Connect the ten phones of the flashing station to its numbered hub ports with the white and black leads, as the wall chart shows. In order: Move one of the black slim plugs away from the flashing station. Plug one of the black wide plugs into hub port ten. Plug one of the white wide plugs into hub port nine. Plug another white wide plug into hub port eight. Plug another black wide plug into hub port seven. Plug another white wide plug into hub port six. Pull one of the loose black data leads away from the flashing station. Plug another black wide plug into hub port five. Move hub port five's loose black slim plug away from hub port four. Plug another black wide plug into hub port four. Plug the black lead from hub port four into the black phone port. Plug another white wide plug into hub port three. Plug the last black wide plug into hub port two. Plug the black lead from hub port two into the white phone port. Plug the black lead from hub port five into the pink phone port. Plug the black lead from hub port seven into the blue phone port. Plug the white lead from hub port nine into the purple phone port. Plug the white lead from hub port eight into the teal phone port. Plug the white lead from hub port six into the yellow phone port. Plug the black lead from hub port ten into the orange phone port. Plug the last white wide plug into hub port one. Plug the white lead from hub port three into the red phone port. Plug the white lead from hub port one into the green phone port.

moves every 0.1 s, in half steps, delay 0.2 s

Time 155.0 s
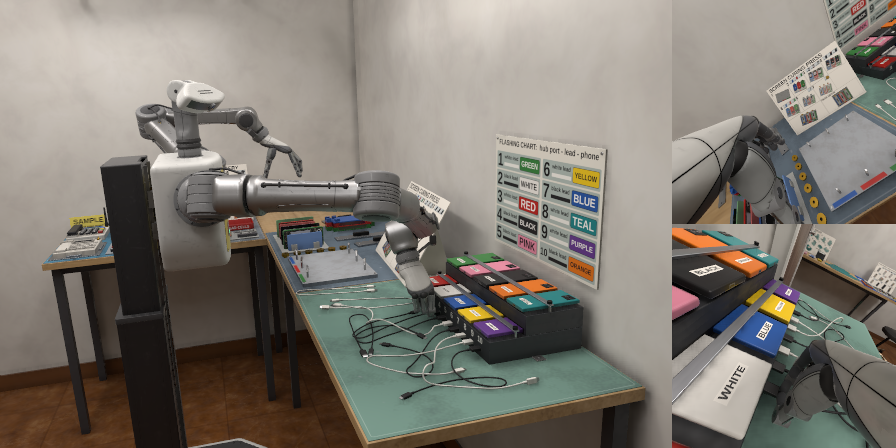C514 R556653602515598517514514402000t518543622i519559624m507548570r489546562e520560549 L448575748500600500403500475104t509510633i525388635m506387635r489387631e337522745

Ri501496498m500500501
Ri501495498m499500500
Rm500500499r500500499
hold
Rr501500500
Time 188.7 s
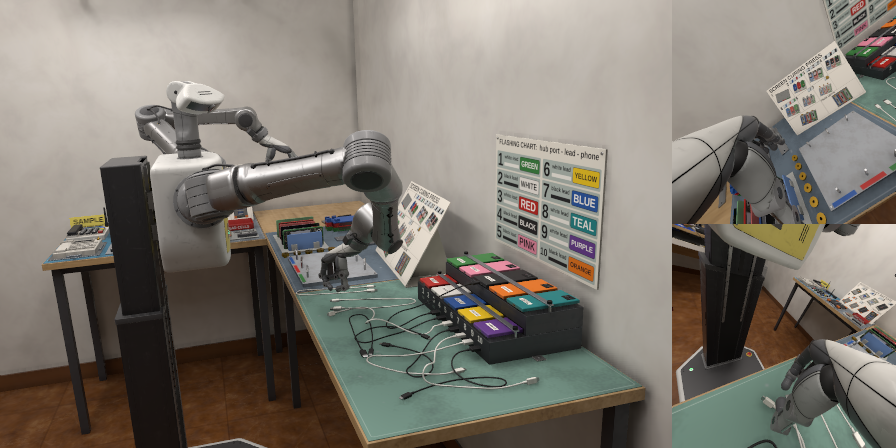C514 R493638615493599487425503566003t517537622i519565623m507547572r489546563e516539538 L448575747500600500403500475104t509510633i525388635m506387635r489387631e337523745

R522500524502598500500t500499500r500498504
R521502526501598498500r500499503
R519510528501594498500
R521540530501576498500
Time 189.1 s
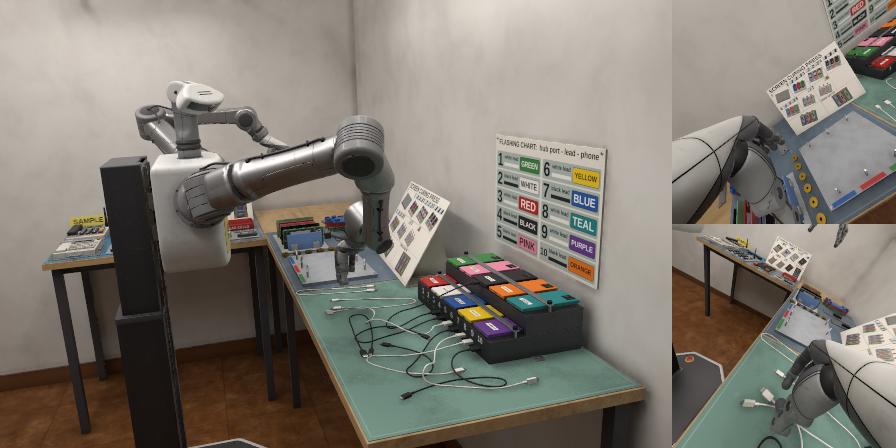C514 R498635621485599495491504600006t517535622i518567624m507547579r489544570e512531533 L448575747500600500403500475104t509510633i525388635m506387635r489387631e337523745

R525566527500554498500
R521564518500528498500
R511546510501510496500
R502522501
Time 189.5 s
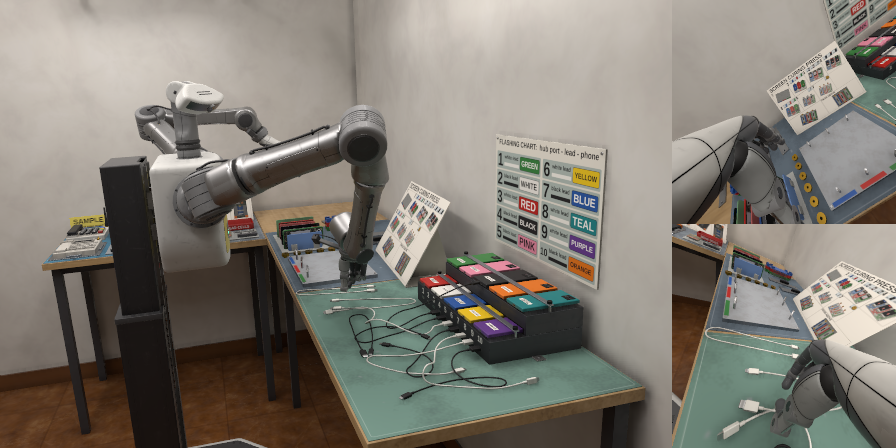C514 R502642628485599502537504593006t517535622i518567624m507547580r489544571e514526548 L448575748500600500403500475104t509510633i525388635m506387635r489387631e337523745

R498506499
hold
hold
hold
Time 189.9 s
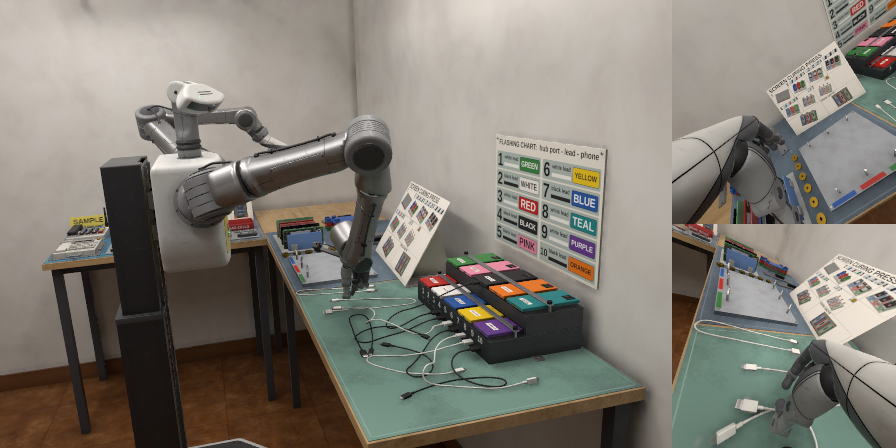C514 R504648629486599503542503591006t517535622i518567624m507547580r489544571e517532551 L448575747500600500403500475104t509510633i525388635m506387635r489387631e337523745

hold
hold
hold
hold
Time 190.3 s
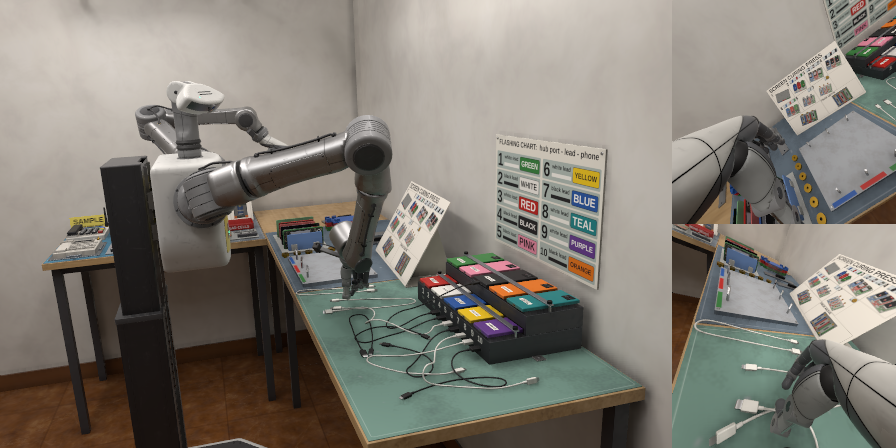C514 R504649629486599503541503591006t517535622i518567624m507547580r489544571e517532551 L448575747500600500403500475104t509510633i525388635m506387635r489387631e337523745

hold
hold
hold
hold
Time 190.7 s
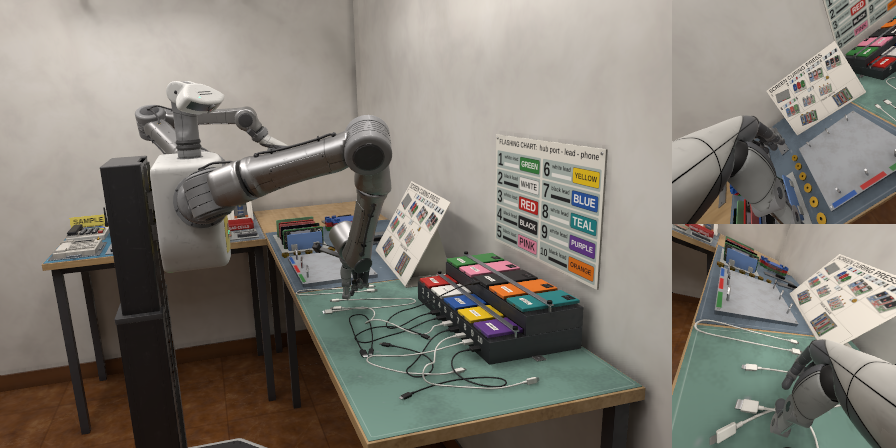C514 R504649629486599503541503591006t517535622i518567624m507547580r489544571e517532551 L448575747500600500403500475104t509510633i525388635m506387635r489387631e337523745

hold
hold
hold
hold
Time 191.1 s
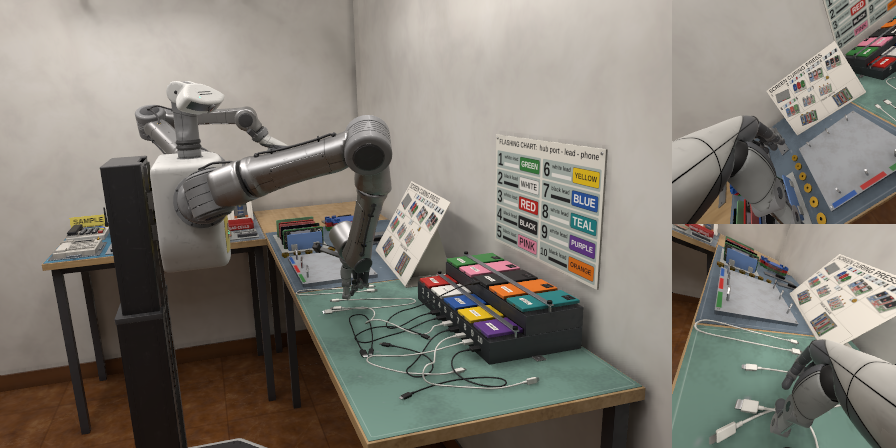C514 R504649629486599503541503591006t517535622i518567624m507547580r489544571e517532551 L448575747500600500403500475104t509510633i525388635m506387635r489387631e337523745

hold
hold
hold
hold
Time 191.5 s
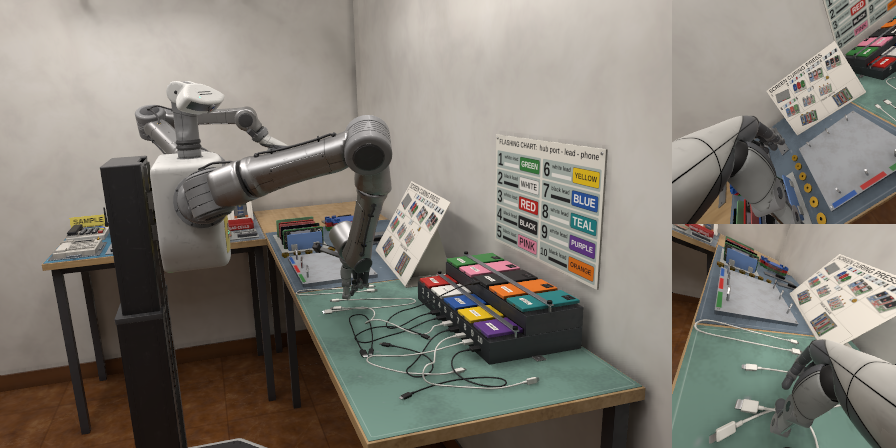C514 R504649629486599503541503591006t517535622i518567624m507547580r489544571e517532551 L448575747500600500403500475104t509510633i525388635m506387635r489387631e337523745

hold
hold
hold
hold
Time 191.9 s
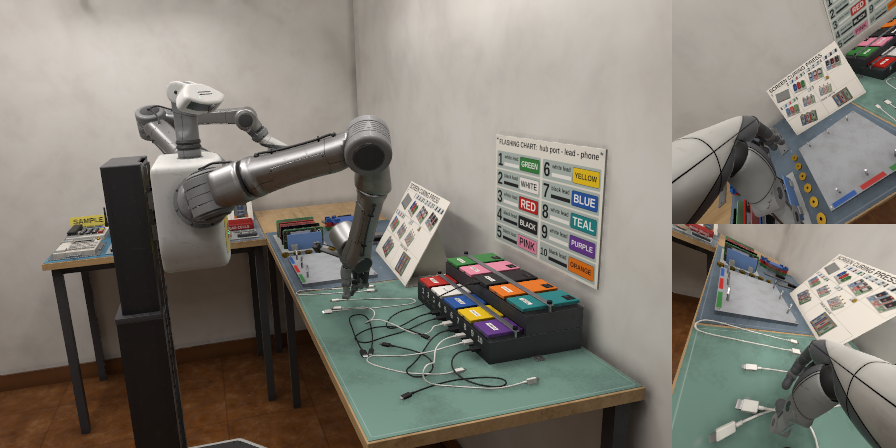C514 R504649629486599503541503591006t517535622i518567624m507547580r489544571e517532551 L448575747500600500403500475104t509510633i525388635m506387635r489387631e337523745

R483502498499498502500t500497500i500503500
R467506498497496503500t499496500i499504500
R451510499496494501500e506512517
R442512499496492501500e507516521
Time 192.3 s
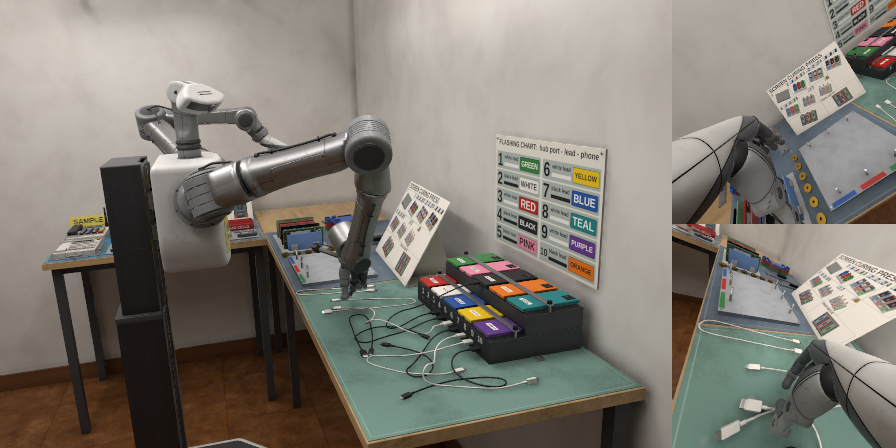C514 R503649629486599502541504591007t517534622i518568624m507547580r489544571e517532552 L448575747500600500403500475104t509510633i525388635m506387635r489387631e337523745

R448518498497492503500e507520529
R463524499
R481526498
R497524497500498500500
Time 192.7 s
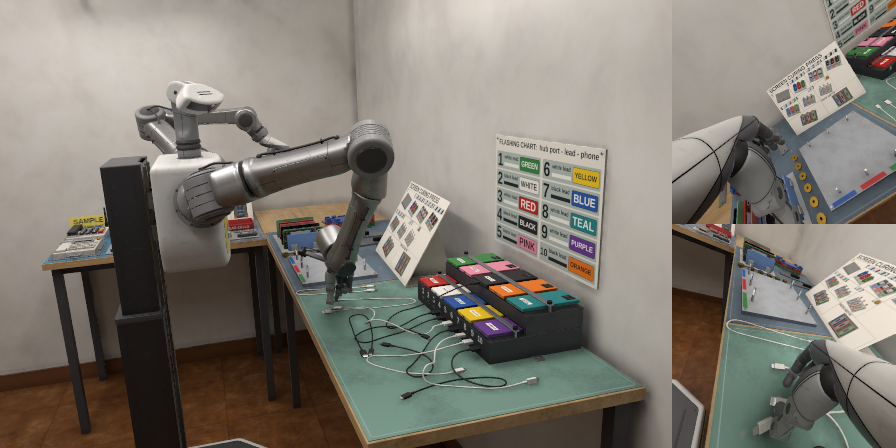C514 R492652629484599498536507593012t516531622i518571624m507547580r489544571e518534557 L448575747500600500403500475104t509510633i525388635m506387635r489387631e337523745

R507514496e503524485
R512504497e501514479
R512500499
R514498505
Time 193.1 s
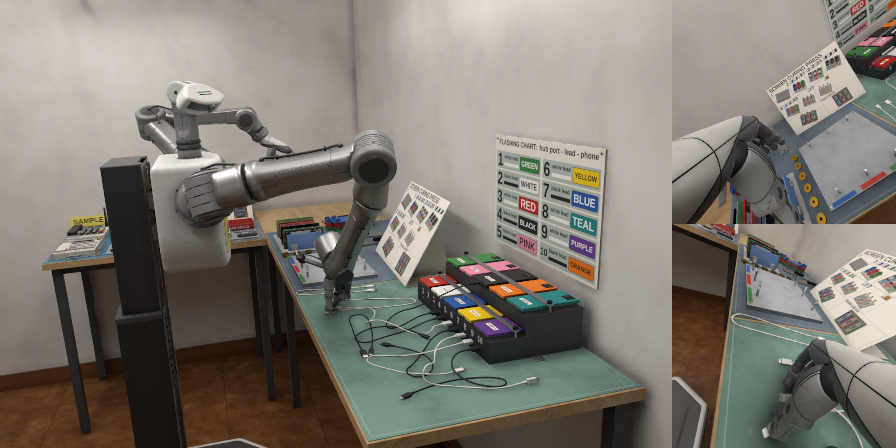C514 R491657629484599498535508593012t516531622i518571624m507547580r489544571e519540557 L448575747500600500403500475104t509510633i525388635m506387635r489387631e337523745

R512498505
R511498504
R510500500
R509502496
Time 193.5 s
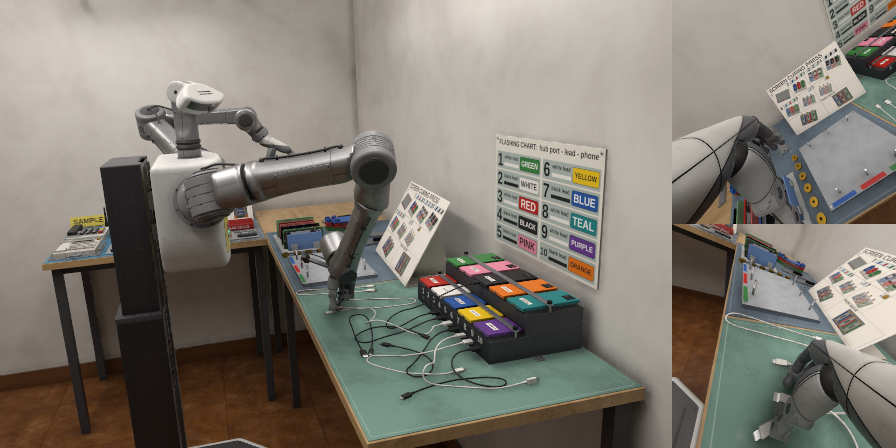C514 R494657630484599498535508593012t516531622i518571624m507547580r489544571e519540556 L448575748500600500403500475104t509510633i525388635m506387635r489387631e337523745

hold
hold
hold
hold
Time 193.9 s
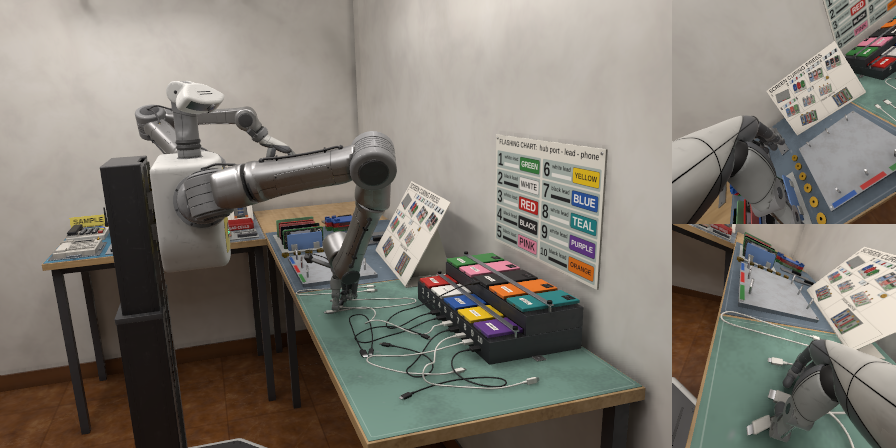C514 R495657630484599498535508593012t516531622i518571623m507547580r489544571e519541555 L448575747500600500403500475104t509510633i525388635m506387635r489387631e337523745

hold
Rt500503500i500497500
Rt501504500i501496500
Rt501504500
Rt501504500i501496500
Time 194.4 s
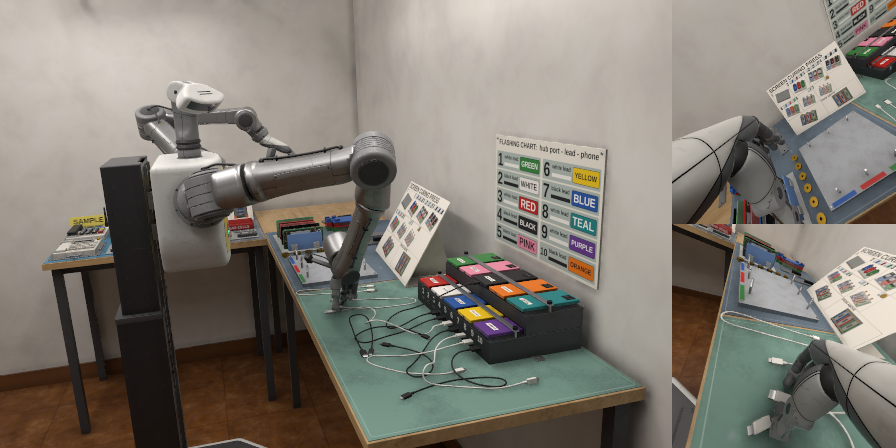C514 R495657630484599498535508593012t516531622i518571623m507547580r489544571e519541555 L448575747500600500403500475104t509510633i525388635m506387635r489387631e337523745

Rt501504500i500496500
Rt501504500
Rt500501500i500499500
Rt500504499i500496499m500500499r500500499
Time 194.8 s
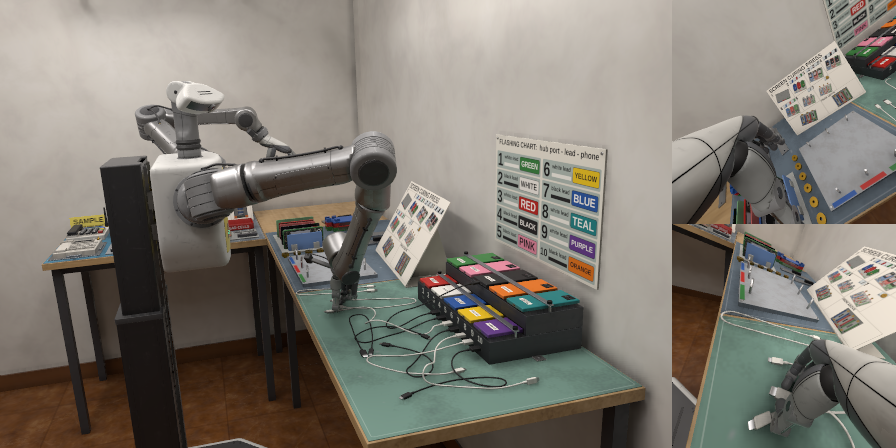C514 R495657630484599498535508593005t517535622i519566623m507547580r489544571e519541555 L448575747500600500403500475104t509510633i525388635m506387635r489387631e337523745

Rt501507498i501493497m500500497r500500497
Rt501508498i502492497m500500496
Rt501508498r500500497
Rt501508497i501493497m500500497r500500497
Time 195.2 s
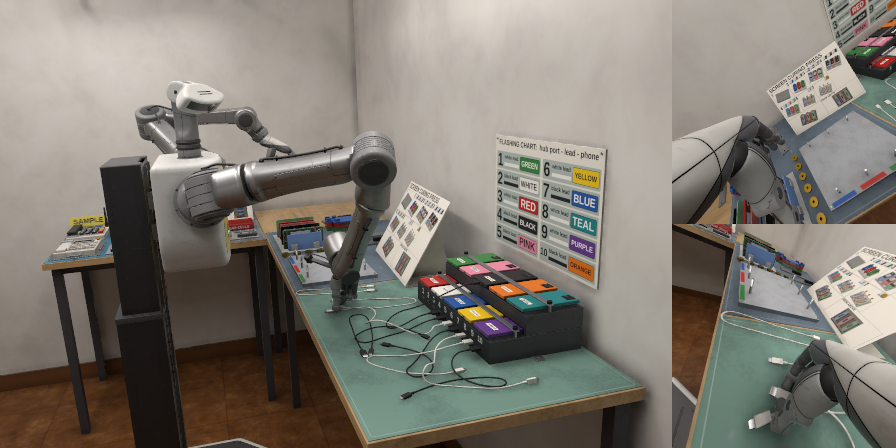C514 R495657630484599498535508593003t517536622i519565624m507547579r489544571e519541555 L448575747500600500403500475104t509510633i525388635m506387635r489387631e337523745

Rt501508498m500500497r500500497
Rt501508498m500500497r500500497
R496496501500502500500t501508498m500500497r500501497
R489490505500504500500
